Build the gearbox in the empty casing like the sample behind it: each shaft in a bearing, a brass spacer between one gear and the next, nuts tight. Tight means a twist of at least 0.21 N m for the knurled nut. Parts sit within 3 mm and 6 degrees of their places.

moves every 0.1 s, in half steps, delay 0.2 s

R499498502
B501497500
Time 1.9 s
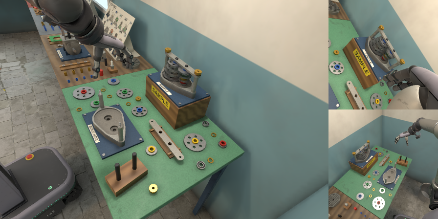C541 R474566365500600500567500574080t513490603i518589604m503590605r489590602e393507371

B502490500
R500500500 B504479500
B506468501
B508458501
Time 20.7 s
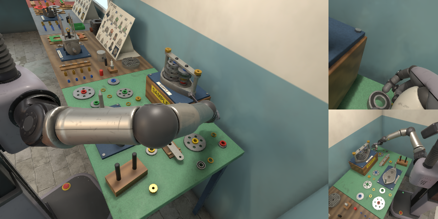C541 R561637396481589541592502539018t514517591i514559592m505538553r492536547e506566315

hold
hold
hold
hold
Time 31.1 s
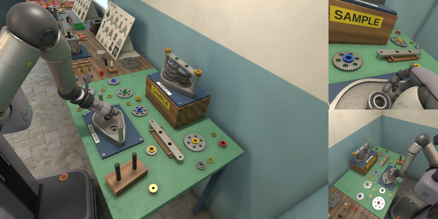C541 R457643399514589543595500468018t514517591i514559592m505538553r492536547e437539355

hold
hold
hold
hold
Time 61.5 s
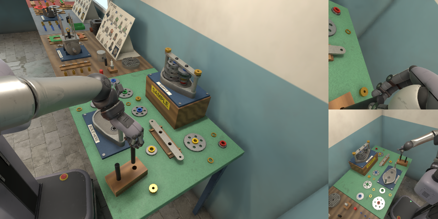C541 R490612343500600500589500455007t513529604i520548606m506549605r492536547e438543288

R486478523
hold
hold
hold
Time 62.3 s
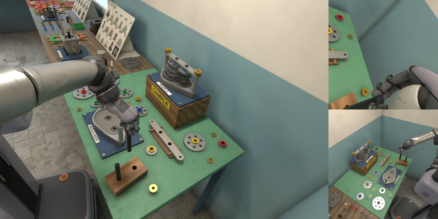C541 R487606347500600500589500455007t513529604i520548606m506550605r492536547e439543289

R490392516500480500500e504522478
R476392539500476500500e502502501
R459408565500474500500
R443450590500472500500
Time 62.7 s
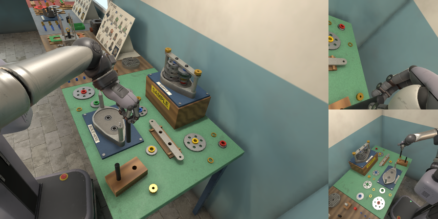C541 R486590349500600500593500464007t513529604i520548606m506550605r492536547e440546286

R435490605500470500500
R433526610500468500500
R433542610500466500500
R431550611500468500500
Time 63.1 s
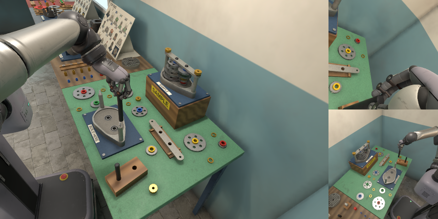C541 R476586365500600500598500480007t513529604i520548606m506549605r492536547e440540295

R431552611500468500500
R431554611500470500500
R434556607502472499500
R443562594502476501500
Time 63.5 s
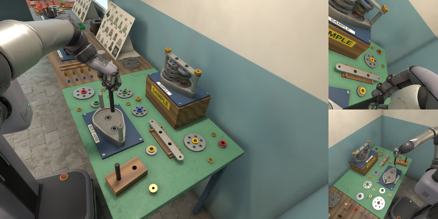C541 R465594384501600499600499499007t513529604i520548606m506549605r492536547e443536309

R454564576502480501500t502512496
R469560551501484502500
R481550529500490500500
R491532513500494500500
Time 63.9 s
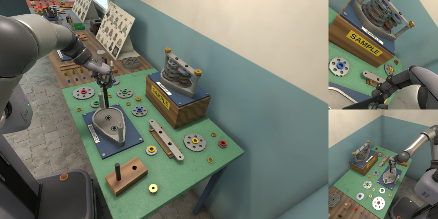C541 R457605397500600500599500511007t513529604i520548606m506549605r492536547e445535324

hold
hold
hold
hold
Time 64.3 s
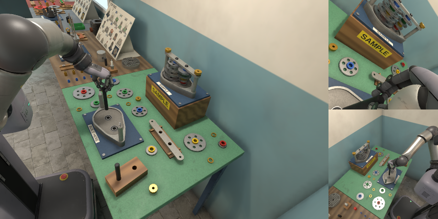C541 R456609399500600500599500514007t513529604i520548606m506549605r492536547e446536327

R498514501502500499500
R498530501
R498546499501500498500
R498548501
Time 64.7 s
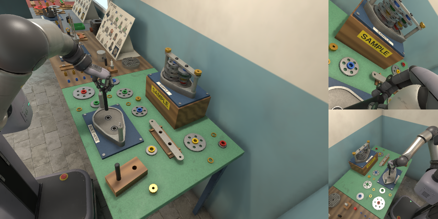C541 R456611399500600501599500514007t513529604i520548606m506549605r492536547e446537327

R500542500
R498532501
R498526501
R498520501
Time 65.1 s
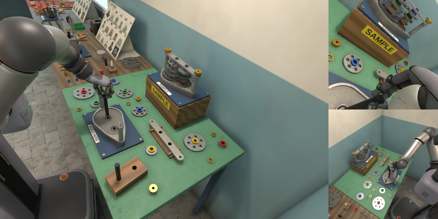C541 R456619399501600501599499514007t513529604i520548606m506549605r492536547e448538331

R498514501
hold
hold
hold
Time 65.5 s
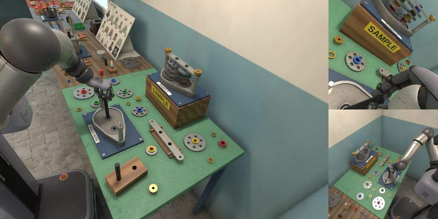C541 R456622399501600501599499514007t513529604i520548606m506549605r492536547e448539333

hold
R500506500
R500516500
R498522501
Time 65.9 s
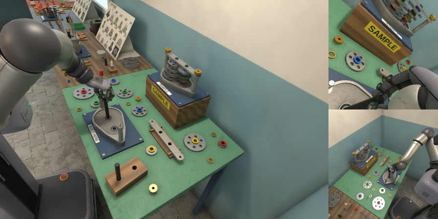C541 R456622399501600501599499514007t513529604i520548606m506549605r492536547e448539333

R498522501
R499514502
hold
hold
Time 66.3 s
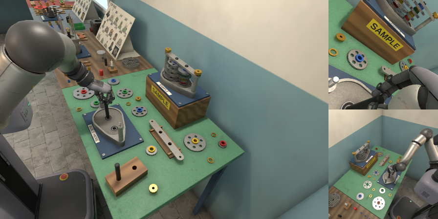C541 R456626399501600501599499514007t513529604i520548606m506549605r492536547e449540335

hold
Rt501509497i499495498m499495498
Rt500503499i500498499m500498499
Rt500499500i500501500m500501500
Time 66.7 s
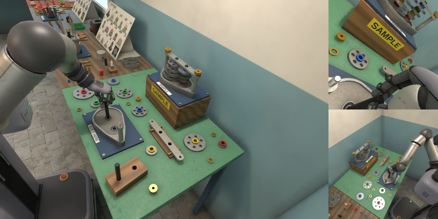C541 R456626399501600501599499514007t513529604i520548606m506549605r492536547e449540335

Rt500498500i500503500m500502500
Rt500497500i500504500m500504500
Rt500496500i500505500m500504500
Rt500493500i500509500m500508500r500499504
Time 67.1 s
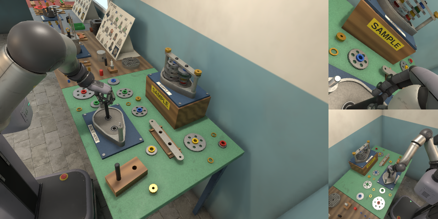C541 R456626399501600501599499514012t513526605i521550606m505552605r492536547e449540335

Rt500495500m500506500
Ri499505500r500499504
Rr500499505
hold
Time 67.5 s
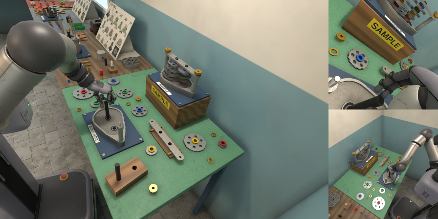C541 R456626399501600501599499514025t513520605i520559606m506559606r492535550e449540335

Rr500499504
R498500501r500500502
hold
hold
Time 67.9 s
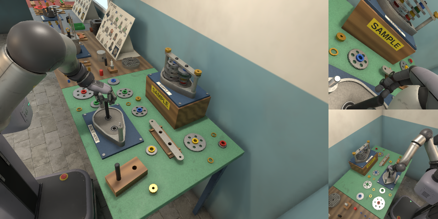C541 R456626399501600501599499514026t513520604i520559606m506559606r492534555e449540335

R500478500
R499454498
R502424491500510500500
R504410480500520500500
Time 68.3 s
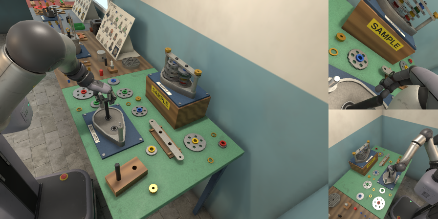C541 R456623399501600501599499514026t513520605i520559606m506559606r492534555e449539333

R515424454500532500500
R523452430500538500500
R527484415500542500500
R528502412498544501500
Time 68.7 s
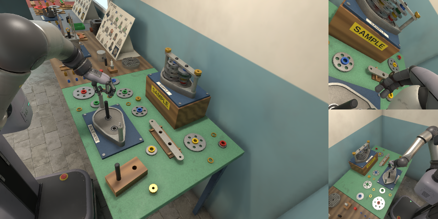C541 R458611392501600501600499499026t513520605i520559606m506559606r492534555e445535324

R527510417498546501500
R526512419498546501500
R527512423500546500500
R525512424500544500500
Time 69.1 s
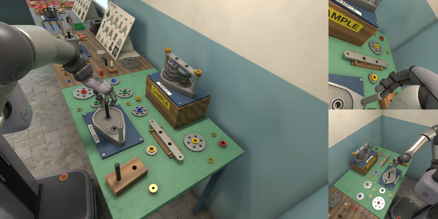C541 R463612378501600501596499473026t513520605i520559606m506559606r492534555e444535316

R525512424500546500500
R524512426498546501500
R524512426498546501500
R524512426498544501500e504518459
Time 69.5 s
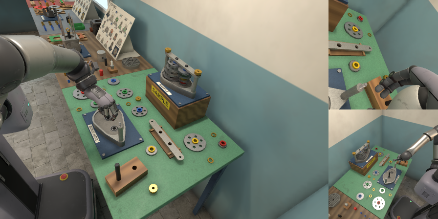C541 R467614365501600501586500448026t513520605i520559606m506559606r492534555e444537309

R525512424500544500500
R526514421500544500500
R527514417500544500500
R529514414498544501500
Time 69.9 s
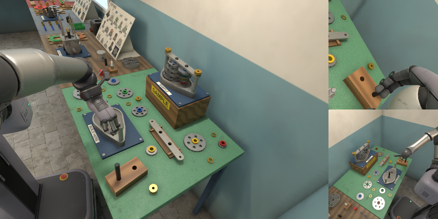C541 R472616352501600501569500428026t513520605i520559606m506559606r492534555e444540301

R529514410498544501500
R529514410498542501500
R525512422499532498500
R520508440499524498500
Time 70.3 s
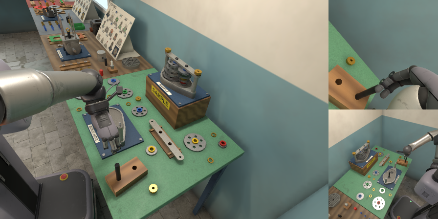C541 R477619336500600500549500413026t513520605i520559606m506559606r492534555e443544292

R511504466
hold
hold
hold
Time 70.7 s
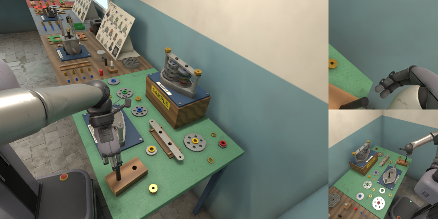C541 R479620328501600501539500408026t513520605i520559606m506559606r492534555e442547287

hold
R503514503
R506528507498500501500
R506538507
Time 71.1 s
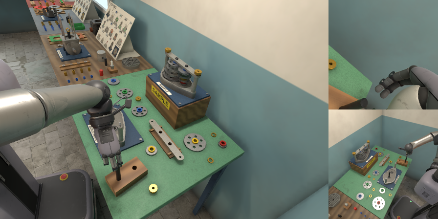C541 R480621328501600500539500408026t513520605i520559606m506559606r492534555e442547287

R504540507
R501534504
R499526502
R498516501
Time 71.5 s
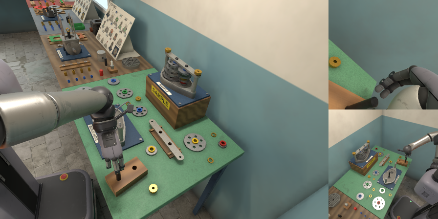C541 R481627329500600499539499408026t513520605i520559606m506559606r492534555e446548290

hold
hold
R499498502501500502500
R499498502
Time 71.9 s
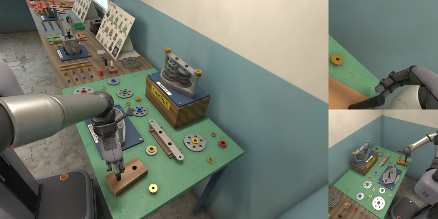C541 R481629329500600499539499408026t513520605i520559606m506559606r492534555e446549291

hold
hold
Rt500505500i500494500m500494500
hold
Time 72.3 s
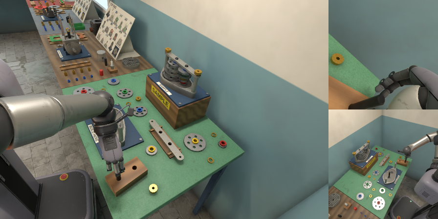C541 R481629329500600500539500408026t513520605i520559606m506559606r492534555e446549290

Rt500505500i500494500m500494500
Rt500504500i500494500m500494500
Rt500504500i500494500m500494500
Rt500504500
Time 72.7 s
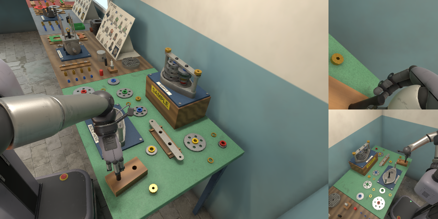C541 R481629329500600500539500408014t513525605i520552606m506552606r492534555e446549290

Rt500501500i500498500m500499500
Rt500505499i500497499m500498499
Rt500509497i499496498m499496498r500500498
Rt501512496i499494498m499494497
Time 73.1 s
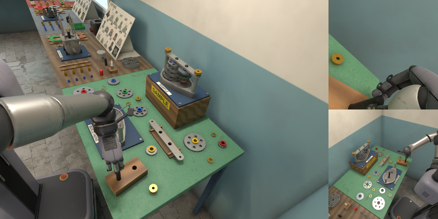C541 R481629329500600500539500408010t513526605i520549606m506550606r492534555e446549290

Ri499495498r500500497
Rt501511496i499493498m500493497
Rr500500498
Rr500500498
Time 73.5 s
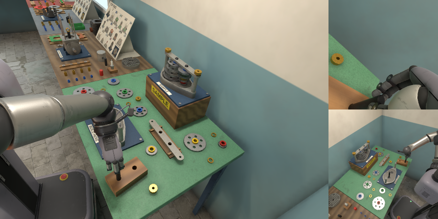C541 R481629329500600500539500408007t513528604i520548605m505549606r492534553e446549291

Ri499495498r500500498
hold
Rr500500498
Rt501510498m500494498r500500498
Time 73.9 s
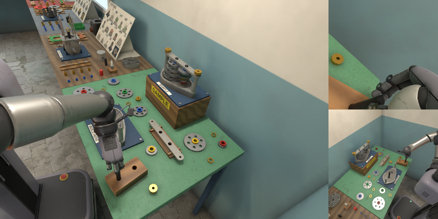C541 R481629329500600500539500408007t513528604i520547605m505549605r492534550e446549291

hold
Rr500501498
R499496502t501510497i499496499
R499490502
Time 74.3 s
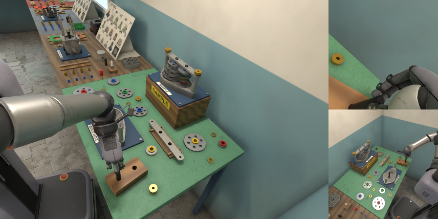C541 R481629329500600500539500408007t513528605i520547605m506549606r492534548e446549291

R499478502
R500462500t500509497m499494497r500501499
R499442502t500508497m499495497
R497424505
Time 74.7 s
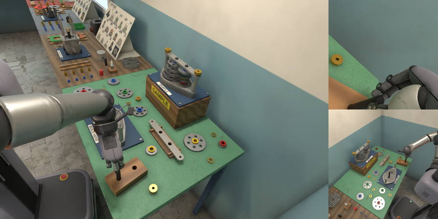C541 R481626329500600500539500408008t513528605i520547606m505549606r492535547e445548290

R495416518t501510497m500495497
R489418534t501512496i498495498m500494497
R487432546
R487450546
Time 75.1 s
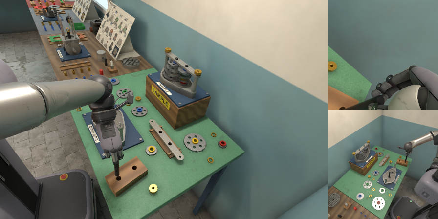C541 R480614331500600500539500408007t513528604i520547606m505549605r492536546e441544289

R489468534
hold
Ri499494498
hold
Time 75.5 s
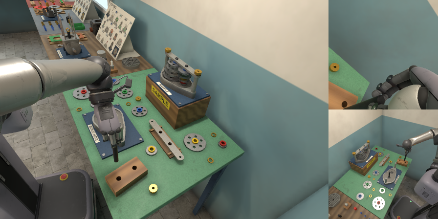C541 R478607337500600500539500408007t513528604i520547605m505549605r492536546e440540294

R499498502
hold
hold
hold
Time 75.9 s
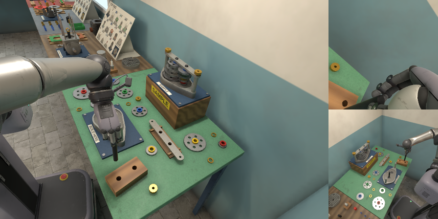C541 R478607337500600500539500408007t513528604i520547606m505549605r492536546e440540294

R497476509499492498500
R494456521499482498500
R488444543499470498500
R482446564500462500500
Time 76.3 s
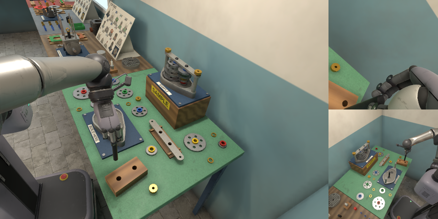C541 R478604338500600500543500410007t513528604i520547606m505549605r492536546e439539294

R479452575500458500500
R477458578500454500500
R479462575500454500500
R480464571500454500500
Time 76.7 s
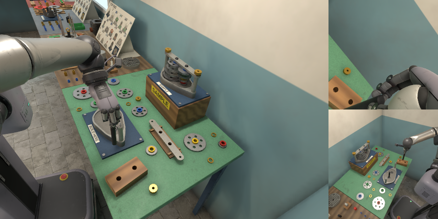C541 R475596350501600500563499422007t513528604i520547606m505549605r492536546e437536298

R480466571500454500500
R481468568502454499500
R481470568501454498500
R481474568501454498500
